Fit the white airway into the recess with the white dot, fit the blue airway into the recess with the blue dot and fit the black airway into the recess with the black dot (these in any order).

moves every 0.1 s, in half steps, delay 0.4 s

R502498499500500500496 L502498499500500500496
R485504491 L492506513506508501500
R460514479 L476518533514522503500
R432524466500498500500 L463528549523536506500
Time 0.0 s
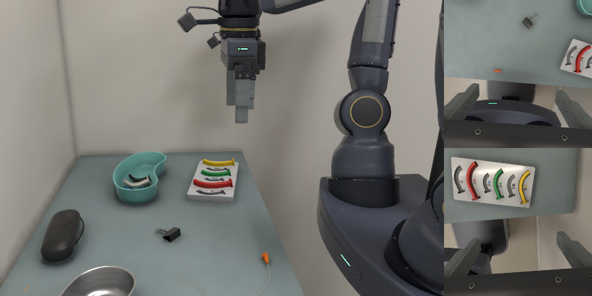C519 R512558510500600500490500599110e587476503 L503542425500600500490500599110e562475374

R414530456500496500500 L458532559532548512496
R403532451501496502496 L458528559538554518500
R401534448501496502500 L461526557539554522496
R398536447499496503496 L464524555539554527500
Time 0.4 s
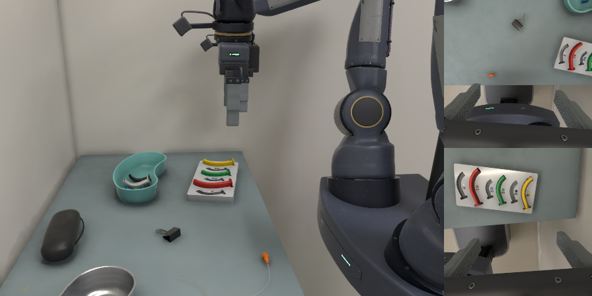C519 R504561507501600500489500599106e577476505 L498546432499600509505491599106e557477375

R399536449499496503500 L464522555540552531496
R396536449499496503496 L462520554540552536500
R396534449501496502500 L462520554538550540496
R398534450500496500496 L462522554536544541500
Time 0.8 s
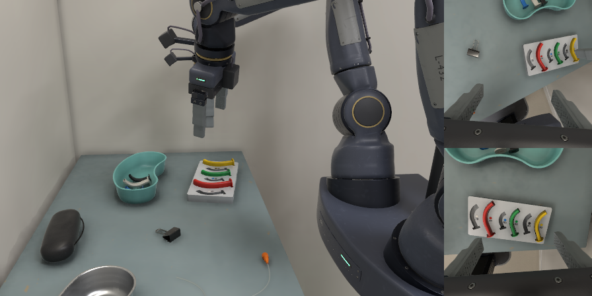C519 R482569496501600500486500599098e553480505 L489552445494592538546469583099e550480372

R396536449498496501500 L461524557533540543496
R404542453499496503496 L462522554528532539500
R418550459501496502500 L466520546521524532496
R445554472501498502496 L479512530513514520500
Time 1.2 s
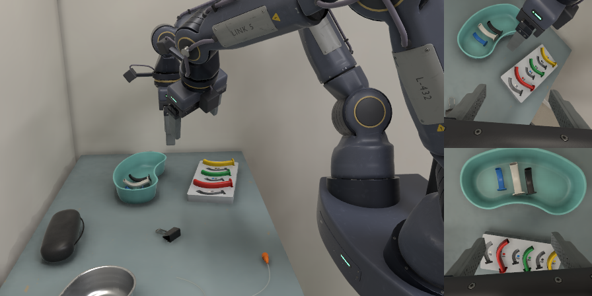C519 R459577485501600500483500599090e530489500 L480557457490576565580468550091e538488365

R474558486 L492504513506506508496
R494540499499500503496
L503500501500500500496
R503500501501500502496 L502500499
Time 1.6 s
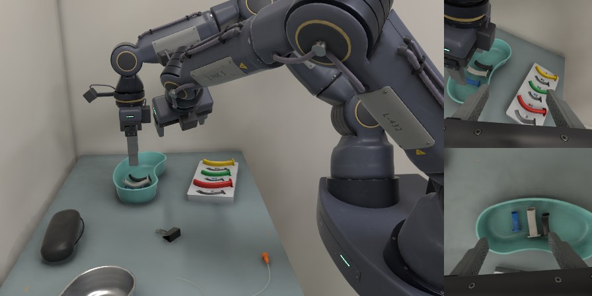C519 R442589476501600500481500598082e513502492 L473562467488562578594481530083e526499362

L502500499500500500496
R502498499500500500496
L502498499500500500496
R503498501500500500496
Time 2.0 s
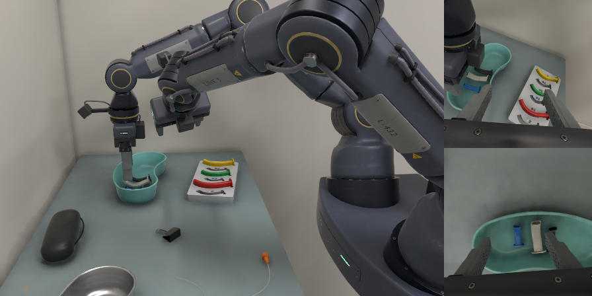C519 R441594476500600500481500598074e512505492 L473562467488561578594482529075e525500363

L503498498500500500496
R502498499500500500496
L502498499501500502496
R502498499500500500496
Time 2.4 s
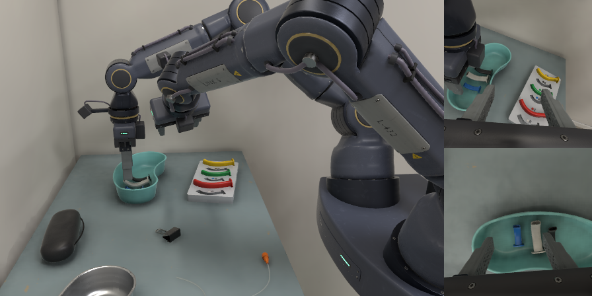C519 R441594476500600500481500598066e511505492 L472562467488561578594482529067e525500363

L503500501500500500496
R502498499498500501496 L504498499
L503498498500500500496
R502498499500500500496 L502498499
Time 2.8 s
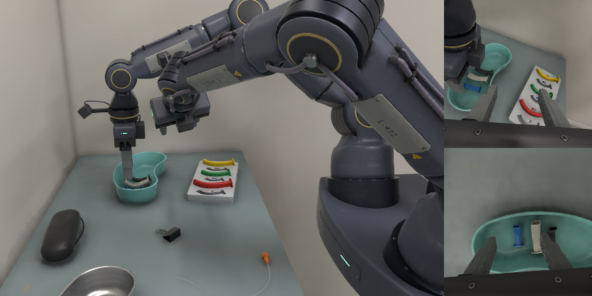C519 R441594476500600500481500598058e511505492 L472562467487561578594482529059e525500362

L502498499500500500496
R502498499501500502496
L502498499500500500496
hold
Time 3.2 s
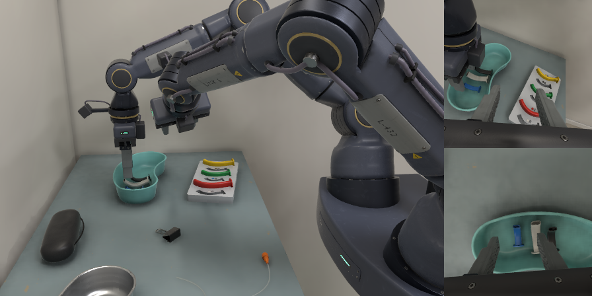C519 R441594477500600500481500598050e511505493 L473562467487561578594482529051e525500362

R502500499 L503500501500500500496
R502504499
R501506497 L503498498500500500496
R501504497
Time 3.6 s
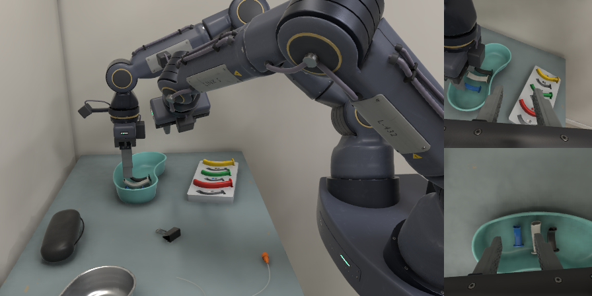C519 R441594476500600500481500598046e512504492 L473562467488561578594482529043e525500362

R501504497500498500496 L502498499500500500496
R501506497
R501514497 L502498499500500500496
R502522499
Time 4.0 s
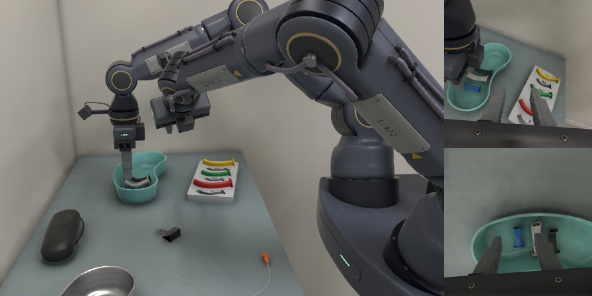C519 R440595476500600500481500598046e511505492 L473562467488561578594482529035e525500362

R502530499 L502498499501500502496
R502532499500500500496
R503528501 L503500498500500500496
R503522501500500500496
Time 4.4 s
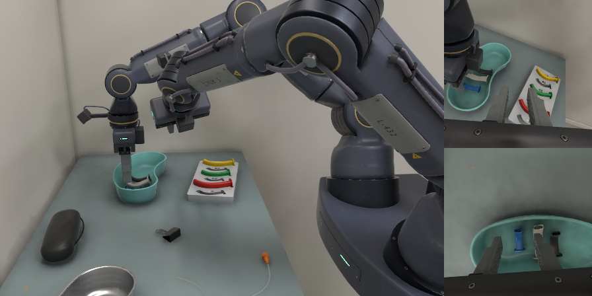C519 R440599476500600500480500598042e510507492 L473562467488561578594482529027e525500363

R503514501 L502498499500500500496
R502510499500500500496
L503498501
R502500499500500500496
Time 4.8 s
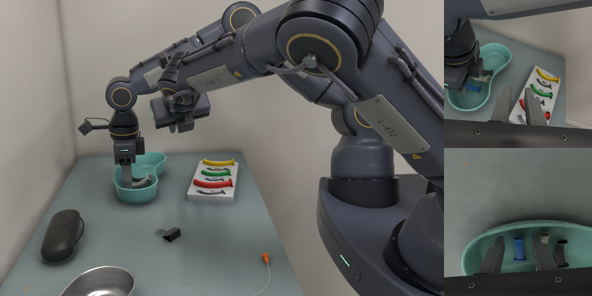C519 R440605476500600500480500598034e508509492 L473562467488561578594482529019e525500362

hold
R502498499500500500496
hold
R502498499500500500496
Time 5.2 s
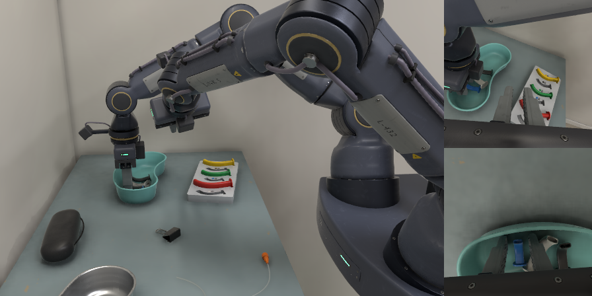C519 R440606476500600500480500598026e507510492 L473562467488561578594482529015e525500362

hold
R502498499501500502496
hold
R502498499500500500496
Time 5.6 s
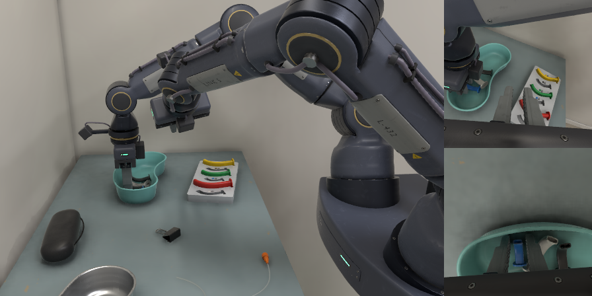C519 R440606476501600500480500598018e507510492 L473562467488561578594482529015e525500362

R503498501
R503498501500500500497
hold
R502498499500500500497
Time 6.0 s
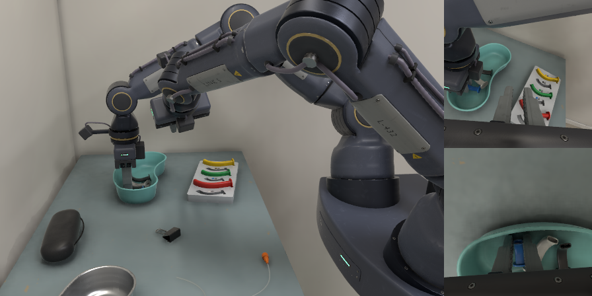C519 R440606476500600500480500598013e507510492 L473562467488561578594482529015e525500362

R502498499500500500497
R502498499500500500497
R502498499500500500497
R502498499500500500497
R502498499500500500505
hold
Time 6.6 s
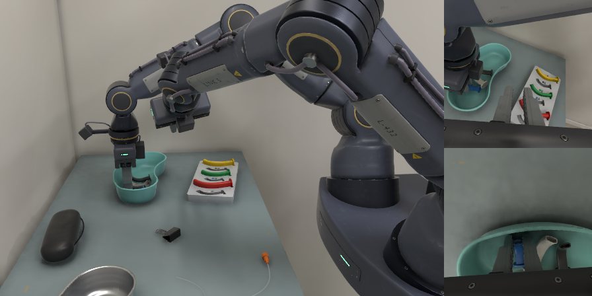C519 R440606476500600500480500598013e507510492 L473562467488561578594482529015e525500362

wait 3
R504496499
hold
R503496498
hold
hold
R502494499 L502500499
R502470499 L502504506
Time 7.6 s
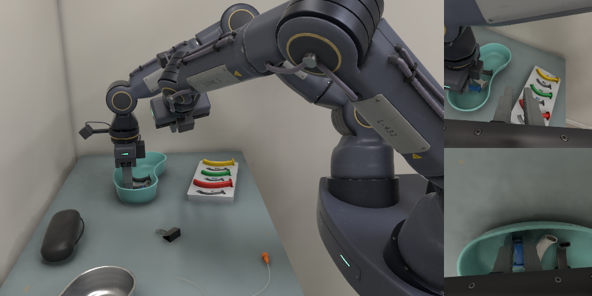C519 R440606476500600500480500598013e508510492 L473562467488561578594482529015e525500362

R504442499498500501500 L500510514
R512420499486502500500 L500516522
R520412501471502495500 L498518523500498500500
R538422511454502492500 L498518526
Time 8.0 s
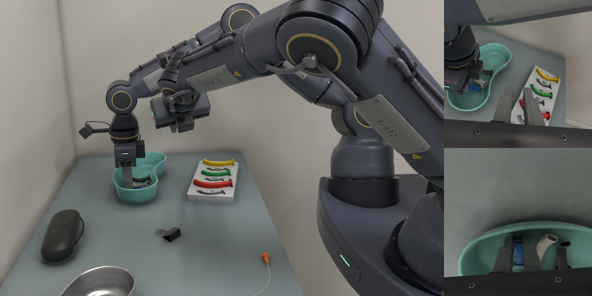C519 R440604476500600500480500598013e508509492 L472562468488561578594482529015e525500363

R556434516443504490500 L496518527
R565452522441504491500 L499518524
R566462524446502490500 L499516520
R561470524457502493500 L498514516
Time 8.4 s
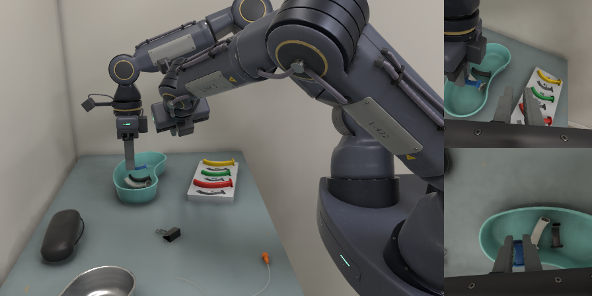C519 R445587477503598480482520596013e516502501 L472566473487561578594482530015e522503367

R552476521470502494500 L500510514
R531486511483500497500 L501504509
R510494501
R503498498500500500500
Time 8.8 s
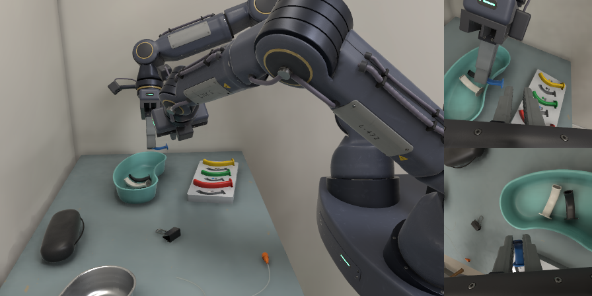C519 R458578482507583445486556582013e527501517 L471570478487561578594482530015e520505371

L502498496
hold
hold
hold
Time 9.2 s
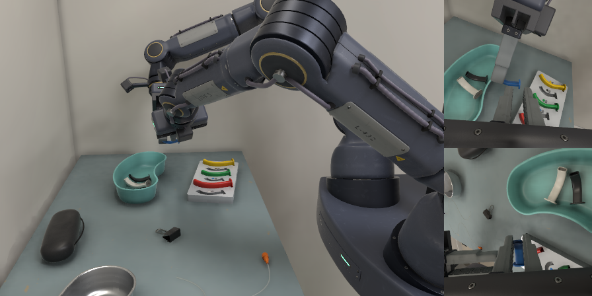C519 R461577483508579439487562578013e529500519 L471571479487561578594482530015e519506373

hold
L502496496
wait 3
L503506512
L502514525
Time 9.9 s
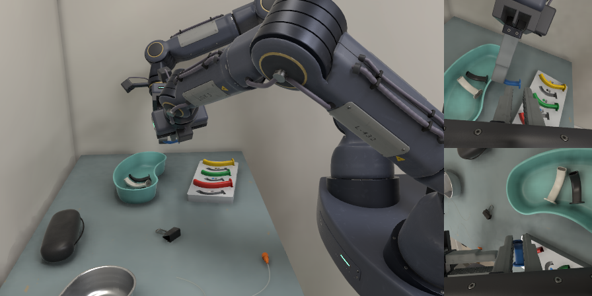C519 R461577484508579439487562578013e530500519 L471571479487561578594482530015e519506372

L502516525
L502512518
L501506509500500500500
hold
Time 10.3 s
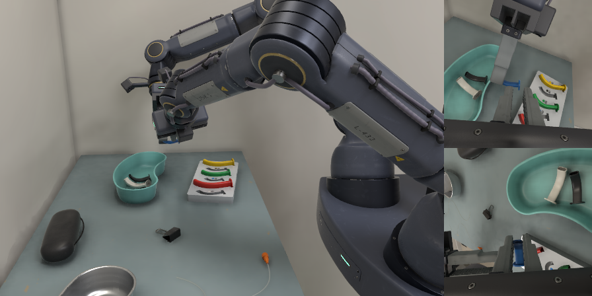C519 R461577483508579439487562578013e530500519 L471572481487561578594482530015e518507375

hold
L503498498500500500496
hold
hold
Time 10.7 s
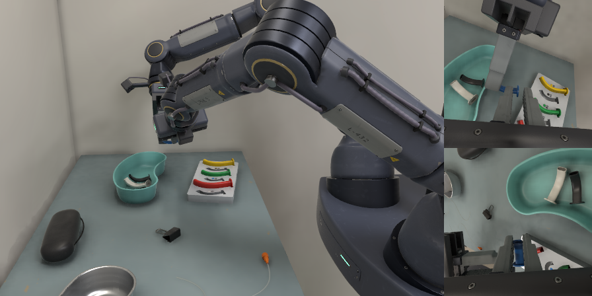C519 R461577483508579439487562578013e530500519 L471574484487561578594481530015e517508377

hold
L502498499500502500497
hold
L502498499500500500497
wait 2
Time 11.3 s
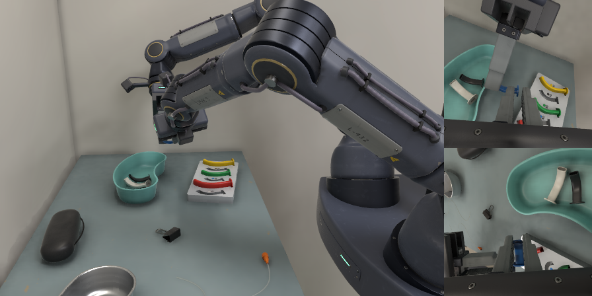C519 R461577484508579439487562578013e530500519 L471574484488562578594481530005e517508377

hold
R501498497500500500510
L503498498501500502505
hold
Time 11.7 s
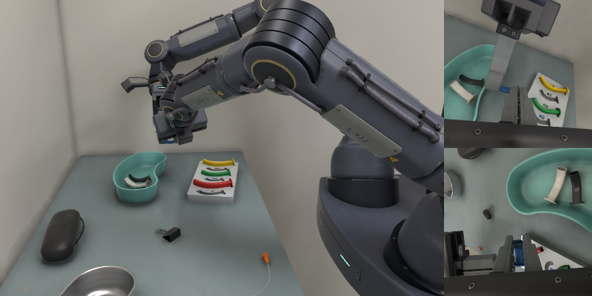C519 R461577484508579439487562578013e530500519 L471574484488562578594481529002e517508377

L503498498500500500500
hold
hold
R503488508
R501468523
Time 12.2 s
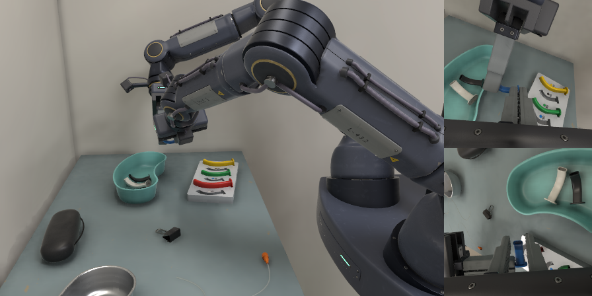C519 R461577483508579439487562578023e529500519 L471574484488562578594482529002e517508377

R497448535
R496434541
R497432535500500500497 L517504503492500498500
R501442523 L541516511473502496500
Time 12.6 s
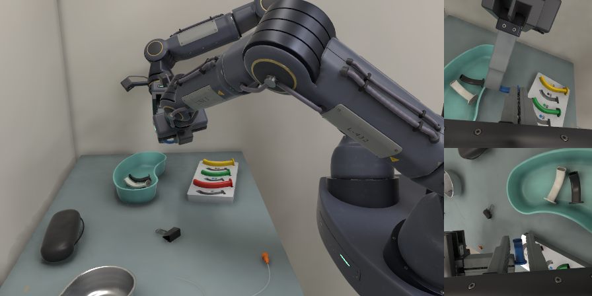C519 R461574486508579439487562578023e530500519 L471574484488562578594482530002e517508377

R502458513 L560524515456502495500
R502478506 L565526512440502492500
R502494499 L565526507430502491500
L565526505424504490500
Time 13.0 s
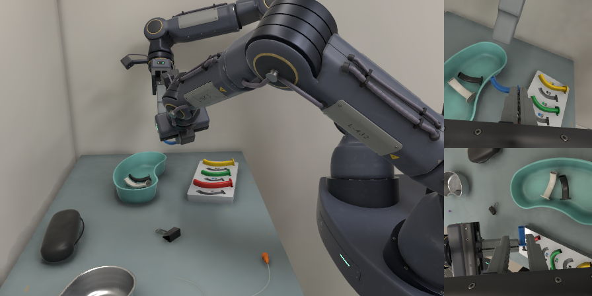C519 R460561493508579439487562578020e532498519 L474576485489568572594483530002e520505383

R502498496 L563534504430504491500
L564546506437502491500
L549556506455502494500
L526560502479502497500
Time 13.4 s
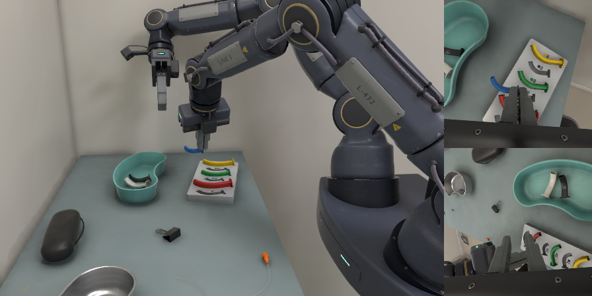C519 R460558494508579439487562578020e532498519 L488582488496595532594493534002e534499409

L508548497
hold
L502502499
hold
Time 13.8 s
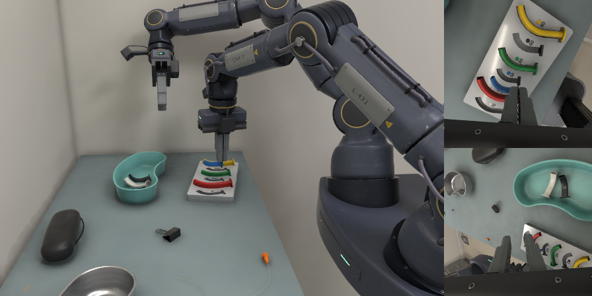C519 R460558494508579439487562578020e532498519 L498594489500600499594500534002e538509427

hold
hold
L502508499
L502518499
L502522499
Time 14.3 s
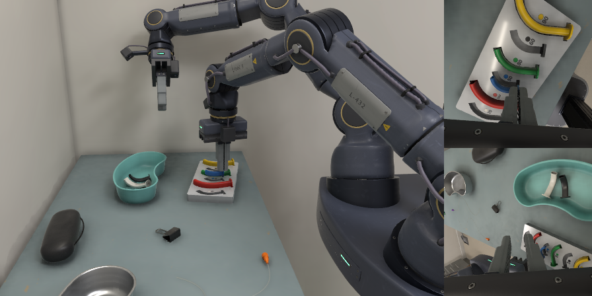C519 R460558494508579439487562578020e532498519 L498597489500600499594500534002e538510428

L502518499
L502514499
L502508499
L502504499
hold
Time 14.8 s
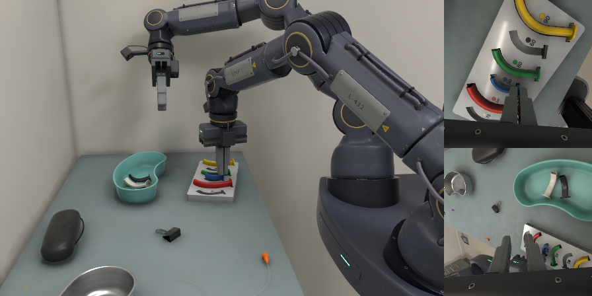C519 R460558494508579439487562578020e532498519 L498600489500600500594500534002e537512428

hold
L502500499500502500511
hold
hold
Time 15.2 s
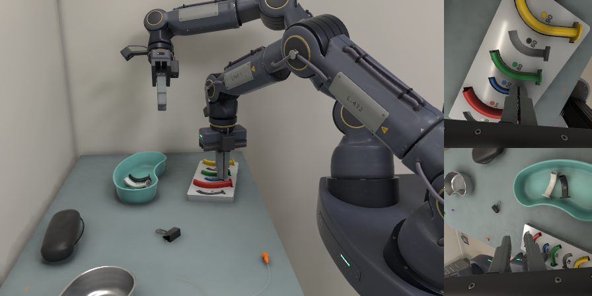C519 R460558494508579439487562578020e532498519 L498602489500600500594500534002e537513429

hold
hold
hold
R493510497506500501500 L502480496
R478532493515498504500 L502452496
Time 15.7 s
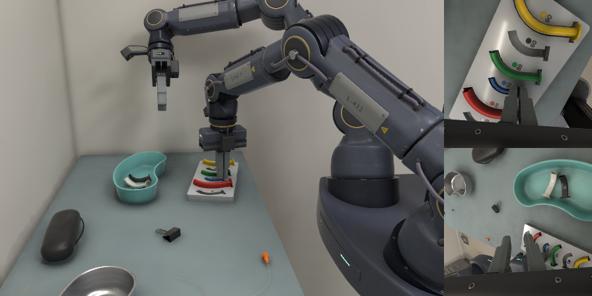C519 R460558494508579439487562578020e532498519 L498602489500600499594500533013e537513429

R465552490529494507500 L492428488510500501500
R456564491543492510500 L475418473524498503500
R450568493551492512500 L458420458540498507500
R450572493555492511500 L453432454554498510500
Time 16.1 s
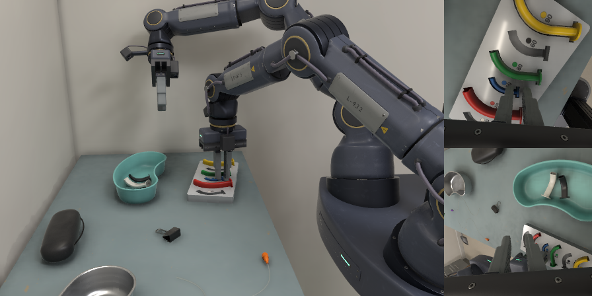C519 R459560494508580441487560579020e530499518 L498600489500600499594500533013e537511428

R453574495555492511500e454516449 L451438455564498510500
R460574498547492510500 L452442457569500510500
R474570500533494507500 L451438455567500511500
R488560501517496503500 L452440453562498510500
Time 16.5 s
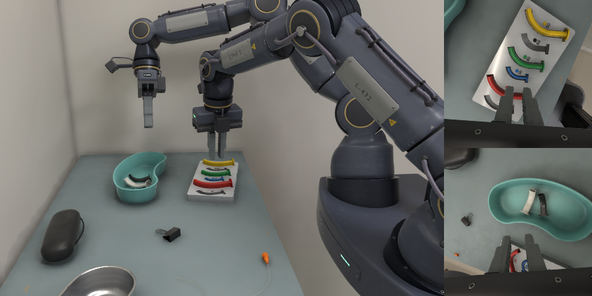C519 R448574493505595469478531593020e521501509 L491583483497598522594496533013e535496407

R498542501 L457442454550498507500
R503520501 L461452456537500505500
L477468472521500503500
L490486488
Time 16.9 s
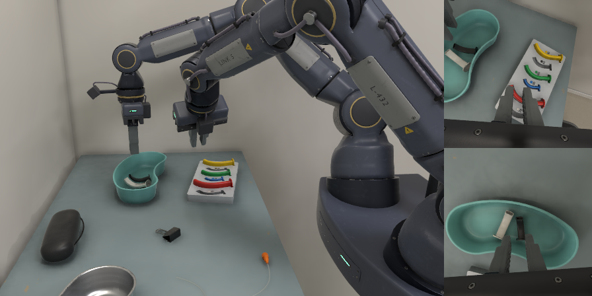C519 R441590492500600499472501596020e514505501 L480571474490576565595487530013e528495375

L501496497
hold
hold
hold
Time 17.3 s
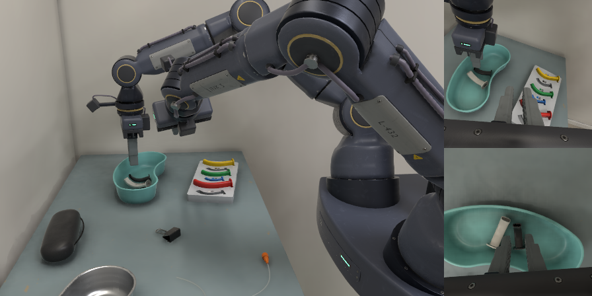C519 R441594492500600500472500596020e513506502 L473562466487558580595484528013e525501360

hold
L503500501
hold
L503500501
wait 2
R512516499
